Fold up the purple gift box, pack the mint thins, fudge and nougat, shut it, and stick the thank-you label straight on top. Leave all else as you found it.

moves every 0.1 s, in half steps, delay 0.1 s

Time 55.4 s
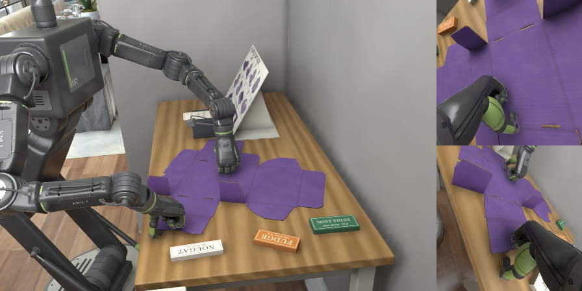C527 R458678468501600500576499564009t516518607i520542563m506544574r490540566l479539560e367631451 L493679546494589546486454587008t516482607i521458563m507460570r490460566l478461560e459603607

R500506503
hold
R500506506
R505506523
R509504538
R508494531504500501500
R504482521510500499500
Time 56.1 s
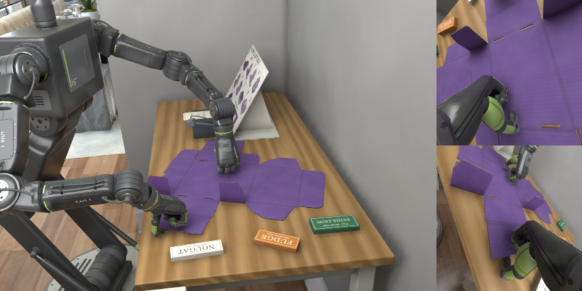C527 R459678471501600499577500564010t514517607i520542563m506544574r490540566l479539560e368632453 L493679546494588546485453587008t516482607i521458563m507460570r490460566l478461560e459603607

R505470517514500495500
R504462518517500495500
R505458523521500496500
R508458528523500495500
R509460533523500495500
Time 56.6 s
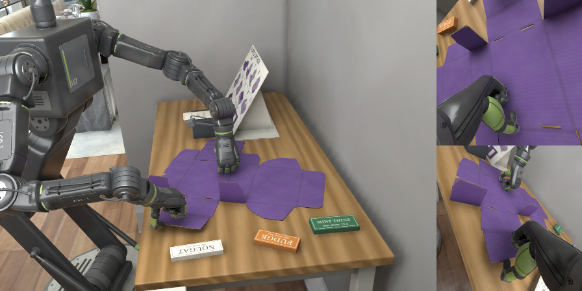C527 R459671473503599511576490564013t512515608i520542563m506544574r490540566l479539560e367632452 L493679546494588546485453587008t516482607i521458563m507461569r490460566l478461560e459603607

R512466538523502495500
R513472546521502496500
R513482546517500497500
R503504514503500500500
R493528476489500503500e492500500
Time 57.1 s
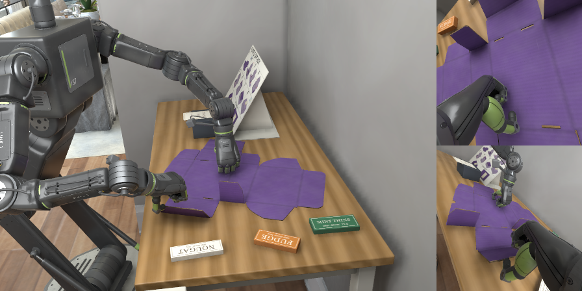C527 R461661479508596527576477561012t514516607i520542563m506544574r490540566l479539560e368632453 L493679546494588546485453587008t516482607i521458563m507460570r490460566l478461560e459603607

R487536452482500504500
R485536447479500507500
R488558462472500508500
R493580481469500508500
R499558496479500504500
